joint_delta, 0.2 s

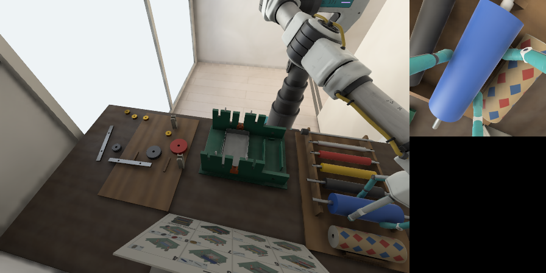R joints 95 -9 -111 29 -71 81 -143, 686 125 74, 0 0 -100, 100 -1 0, 76, tips 0 -45 201, 39 21 200, -38 22 200. Torso joints 309. Base. Camera 947 -266 644, -61 -17 -77, -22 97 -4

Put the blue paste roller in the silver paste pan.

R553525519545510538517485t500517498i491488498m509487498 B500500500
